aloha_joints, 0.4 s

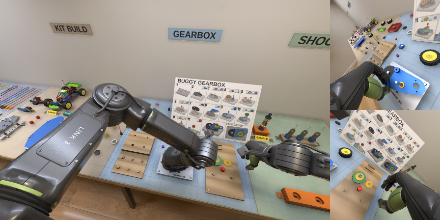R joints 93 61 -113 123 41 -61 80, 456 -234 113, -1 -1 -100, 100 0 -1, 30, tips 15 25 124, 24 69 126, 6 69 125, -10 40 66, -21 39 59. L joints 90 2 -117 96 -103 98 -16, 412 39 65, -1 -1 -100, -37 -93 2, 8, tips 17 -35 124, 23 -59 125, 6 -58 124, -10 -43 56, -22 -41 51. Torso joints 448. Base. Camera 106 14 626, 74 16 -65, 21 -98 0
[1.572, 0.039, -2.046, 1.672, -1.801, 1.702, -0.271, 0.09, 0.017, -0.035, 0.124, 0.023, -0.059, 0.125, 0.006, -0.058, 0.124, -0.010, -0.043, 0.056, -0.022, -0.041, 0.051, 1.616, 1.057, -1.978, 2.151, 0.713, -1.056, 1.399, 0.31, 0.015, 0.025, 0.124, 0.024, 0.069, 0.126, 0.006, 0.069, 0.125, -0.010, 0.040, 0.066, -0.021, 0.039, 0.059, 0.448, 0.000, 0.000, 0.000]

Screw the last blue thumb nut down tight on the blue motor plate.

[1.599, 0.237, -2.104, 2.017, -2.314, 1.485, -0.823, 0.00, 0.014, -0.053, 0.117, 0.022, -0.051, 0.122, 0.006, -0.050, 0.122, -0.011, -0.044, 0.055, -0.021, -0.041, 0.051, 1.619, 1.059, -1.974, 2.152, 0.721, -1.059, 1.393, 0.31, 0.016, 0.024, 0.124, 0.024, 0.069, 0.126, 0.007, 0.069, 0.126, -0.010, 0.040, 0.065, -0.021, 0.039, 0.059, 0.446, 0.000, 0.000, 0.000]
